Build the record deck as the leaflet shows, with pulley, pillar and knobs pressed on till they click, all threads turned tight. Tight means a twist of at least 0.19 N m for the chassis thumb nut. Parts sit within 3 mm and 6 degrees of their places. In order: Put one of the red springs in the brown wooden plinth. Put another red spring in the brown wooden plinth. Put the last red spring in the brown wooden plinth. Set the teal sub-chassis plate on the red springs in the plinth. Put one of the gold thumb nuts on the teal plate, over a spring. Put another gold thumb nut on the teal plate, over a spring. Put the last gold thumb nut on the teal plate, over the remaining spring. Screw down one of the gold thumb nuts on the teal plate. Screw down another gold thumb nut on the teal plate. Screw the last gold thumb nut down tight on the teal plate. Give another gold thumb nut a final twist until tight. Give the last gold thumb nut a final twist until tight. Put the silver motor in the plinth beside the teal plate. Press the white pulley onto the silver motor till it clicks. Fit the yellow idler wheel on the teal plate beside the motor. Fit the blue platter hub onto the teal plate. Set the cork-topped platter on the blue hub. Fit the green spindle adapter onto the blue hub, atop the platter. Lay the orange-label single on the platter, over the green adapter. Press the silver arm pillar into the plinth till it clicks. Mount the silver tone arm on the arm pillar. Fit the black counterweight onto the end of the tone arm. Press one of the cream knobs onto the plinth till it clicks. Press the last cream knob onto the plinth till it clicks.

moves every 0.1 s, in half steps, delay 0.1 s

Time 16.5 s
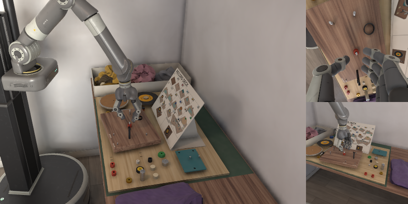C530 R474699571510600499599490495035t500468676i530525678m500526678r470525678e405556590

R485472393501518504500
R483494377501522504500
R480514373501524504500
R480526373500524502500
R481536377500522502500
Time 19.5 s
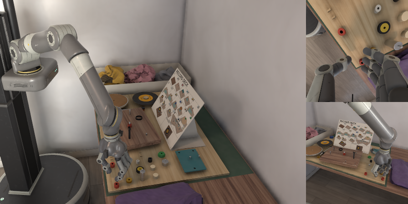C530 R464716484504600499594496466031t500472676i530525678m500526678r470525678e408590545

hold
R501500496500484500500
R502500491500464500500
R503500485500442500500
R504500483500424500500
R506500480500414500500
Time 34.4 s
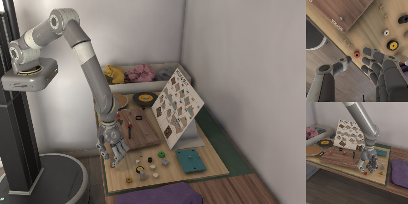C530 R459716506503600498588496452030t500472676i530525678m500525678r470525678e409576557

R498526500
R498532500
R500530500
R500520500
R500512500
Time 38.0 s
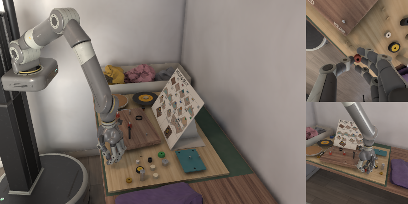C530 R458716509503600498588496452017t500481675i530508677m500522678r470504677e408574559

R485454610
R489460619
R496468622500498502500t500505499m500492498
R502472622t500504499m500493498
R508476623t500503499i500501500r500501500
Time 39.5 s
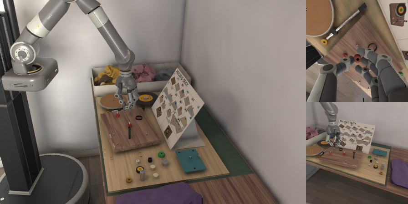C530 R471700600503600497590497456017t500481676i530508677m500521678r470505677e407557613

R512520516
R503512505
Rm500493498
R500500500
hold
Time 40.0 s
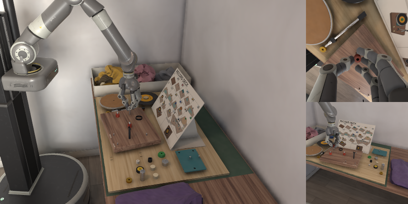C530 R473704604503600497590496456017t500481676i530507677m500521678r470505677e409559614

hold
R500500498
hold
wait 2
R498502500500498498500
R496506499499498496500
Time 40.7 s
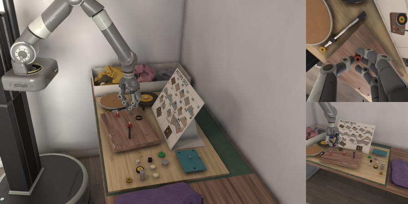C530 R473704603503600498590496456017t500481676i530507677m500521678r470505677e409559613

R495508497499500494500
R498510498
R500510500
R500512500
R500512500
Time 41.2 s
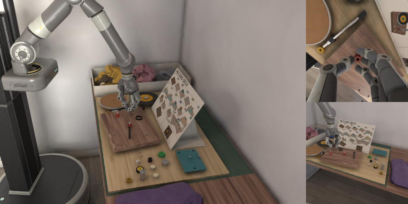C530 R473706603506600497590493457017t500481676i530507677m500521678r470505677e409559614

R500512500
R500512500
R500510500
R500510500
R500512500
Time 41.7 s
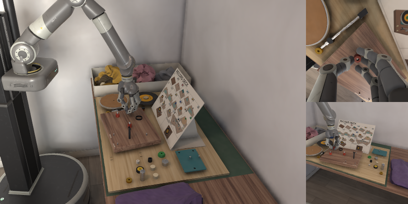C530 R473710603506600497590493457017t500481676i530507677m500521678r470505677e411561613

R500512500
R500510500
R500510500
R500512500
R500512500
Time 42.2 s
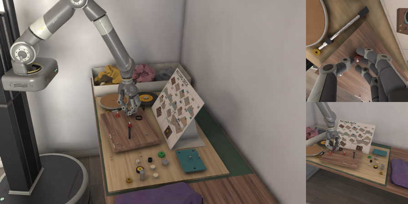C530 R473713603506600497590493457017t500481676i530507677m500521678r470505677e413563613

R500510500
R500500500m500492498r500499500
hold
hold
Rt500505498i500499500m500492497r500499500
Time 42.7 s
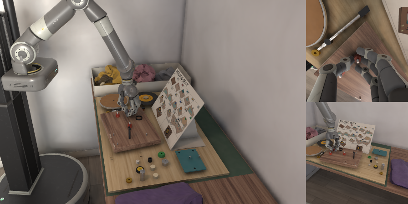C530 R473714603506600497590494457016t500481676i530507677m500521679r470505677e413563613

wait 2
Rt500504499
Rt500502500m500497499
Rt500499500i500501500m500501500r500501500
Rt500498500i500502500m500502500r500502500
Rt500497500i500504500m500503500r500504500
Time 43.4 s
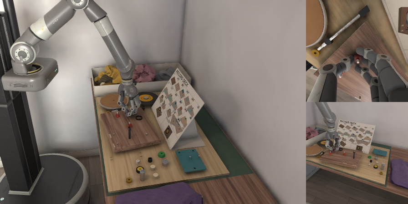C530 R473714603506600497590493457019t500480676i530507677m500523679r470504677e413563613

Rt500496500i500505500m500504500r500505500
Rt500489500i500516501m500508500r500516501
Rt500488500i500515501m500505500r500518501
Rt500488500i500513501m500501500
Rt500491500m500497500
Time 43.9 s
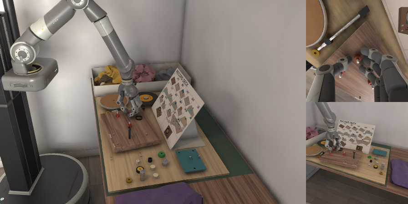C530 R473714603506600497590493457035t500470676i530523678m500529679r470522678e413563613

Rt500493500
hold
R500500498t500498500r500501500
R500486498
R500468500t500501500
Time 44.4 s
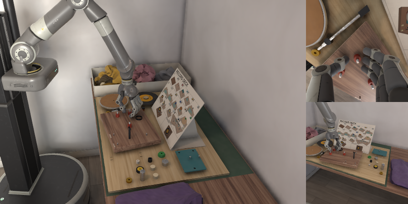C530 R472714603506600497590494457038t500465675i530525678m500526679r470525678e413563613

R500456500t500506500
R502454498t500507500
R515460484500496502500
R529472465500492502500
R549490444500488502500
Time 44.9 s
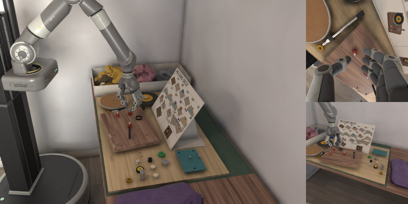C530 R475703601506600497591494459032t500471675i530525678m500526678r470525678e408558612

R564502427500484502500
R565508424500484500500
R559510432500486500500
R547510445500488500500
R538510457500490500500
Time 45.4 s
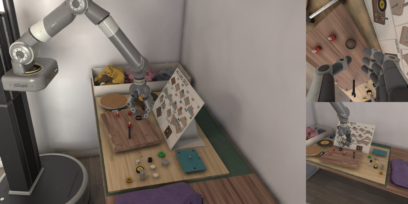C530 R492704581504600498596495472031t500472675i530525678m500526678r470525678e418568599

R528506469
R516504480500496498500
R508502490
hold
hold
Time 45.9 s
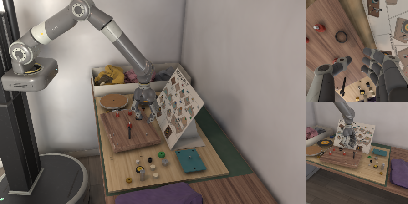C530 R496705576505600498597495476031t500472675i530525678m500526678r470525678e420572596

R503490485500496500500t500498500i500502500m500502499r500502500
R508482463500492500500t500490500i500511500m500510499r500511500
R518486431500486502500t500481501i500519500m500518500r500519500
R522498405500480502500t500475500i500525500m500525500r500525500
R529508387500474502500t500472500i500527500m500527500r500527500
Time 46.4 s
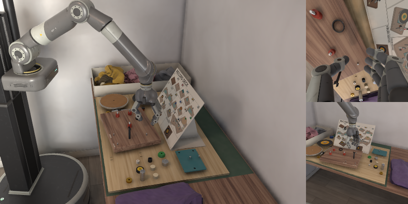C530 R499703563504600499599496486061t500457676i530542678m500542678r470542678e421575587

R529510381500472502500t500472500i500526500m500527500r500526500
R529512381500474502500
R530516383500474500500i500510499
R526516394500476500500
R523514407500480500500
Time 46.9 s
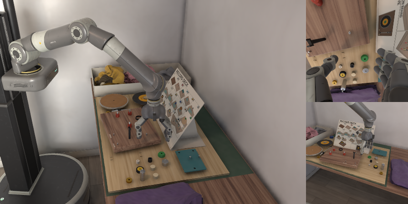C530 R507706534502600500600498510114t500431676i530568678m500568678r470567678e424590571

R519512426500484500500r500501500
R514510444498488500500
R510506463498492498500
R505502478498494498500
R502500489
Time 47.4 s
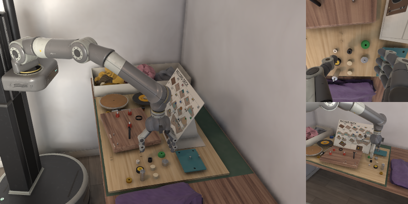C530 R510709517501600500597499523115t500430676i530569678m500568678r470568678e426610561

R502500498
hold
hold
hold
hold
B504500500
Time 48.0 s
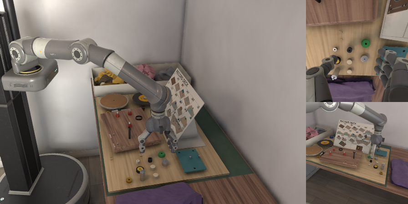C530 R511709517502600500597499523115t500429676i530569678m500568678r470568678e426610561

B515500500
B530500500
B544500500
B552500500
B555500500
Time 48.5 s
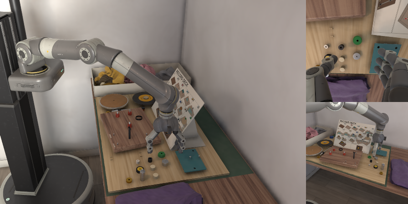C530 R525709516502600500597498523116t500429676i530569678m500568678r470568678e444610560

R500500500 B554500500
B548500500
B537500500
B521500500
hold
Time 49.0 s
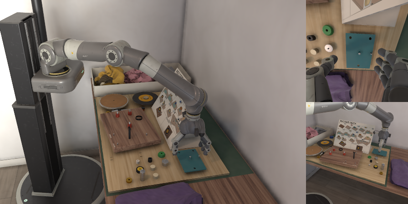C530 R551709514501600500597499523116t500429676i530569678m500568678r470568678e467611559

hold
hold
hold
hold
hold
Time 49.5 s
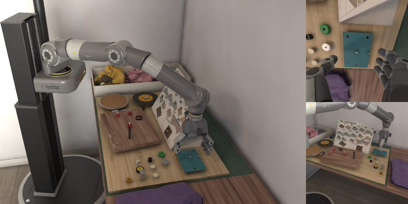C530 R551709514501600500597499523116t500429676i530569678m500568678r470568678e466610559

R498512498
R496526499
R496524499
R498514498
R498508498
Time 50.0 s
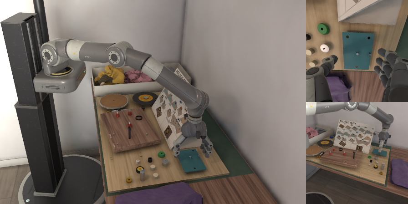C530 R550713514501600500597499523116t500429676i530569678m500568678r470568678e466612558

hold
hold
hold
hold
R502516500
R504530501502500500500
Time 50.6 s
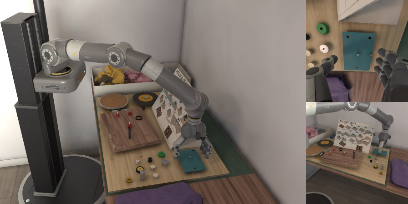C530 R550714514502600500597498523116t500429676i530569678m500568678r470568678e467614558

R502540502
R500538500500500500500
R500528500
R502518500
R500508500
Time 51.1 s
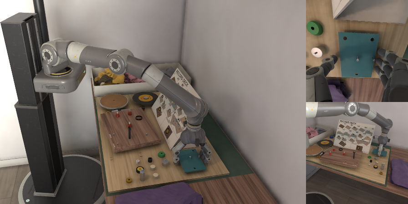C530 R551723514501600500597499523116t500429676i530569678m500568678r470568678e467621557

hold
hold
hold
Rt500504500i500495501m500497500r500497500
Rt500512500i500487501m500489500r500489500
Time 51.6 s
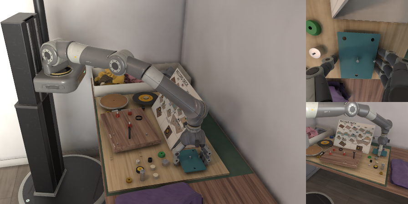C530 R551724514502600500597498523115t500430676i530568678m500568678r470568678e467621557

Ri500488500m500489500r500489500
Ri500500499m500490500r500496500
Rt500499500i500500499m500499500
Rt500510500i500494500m500495500r500494500
Rt500520500i500488501m500490500r500488500
Rt500525499i500487500m500488500r500487500
Rt500526499i500484500m500484500r500484500
Rt500527499
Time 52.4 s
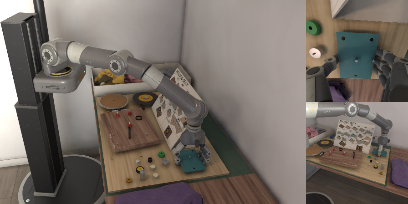C530 R551723514501600500597499523100t500436676i530559678m500559678r470559678e467621557

hold
Rt500528498
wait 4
R500496500
R500480500
R498460498
R479448496
R454448494
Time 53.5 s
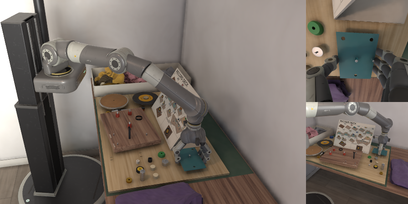C530 R550720514502600500597498523100t500436676i530559678m500559678r470559678e467617557

R433452492500498500500
R419456495
R409460497500498502500
R400462499500498502500
R391462507500498502500
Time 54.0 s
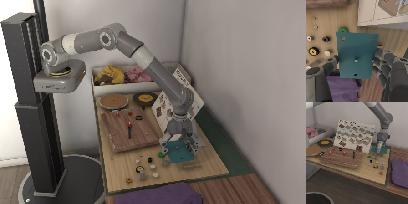C530 R532707513502600500597498524100t500436676i530559678m500559678r470559678e457588556

R388462514500498502500
R393464524502496502500
R395468533
R399470545500496502500
R404472558
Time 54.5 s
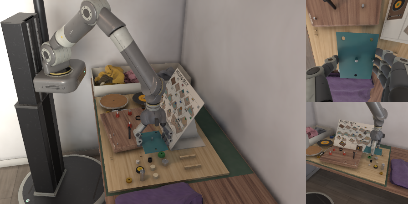C530 R500697519503600500596497527100t500436676i530559678m500559678r470559678e436559561

R411476571501496504500
R421480581
R434486592502496502500
R444490600
R456494606500496502500
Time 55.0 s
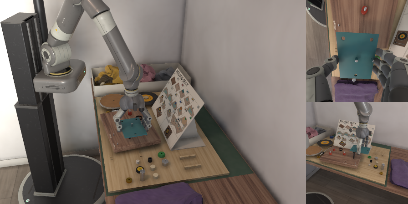C530 R478692540503600500595497531100t500436676i530559678m500559678r470559678e423544574

R467500610
R475508612500498502500
R482516613502496502500
R489526607
R494538595502498502500
